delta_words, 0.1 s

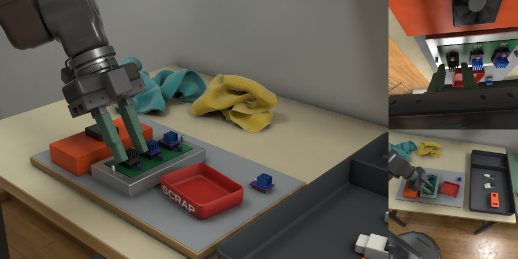R -96 365 735, 38 85 -36, 69 0 73, 29. Camera 431, 0 41 91, 100 0 0

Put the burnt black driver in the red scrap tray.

R close 28
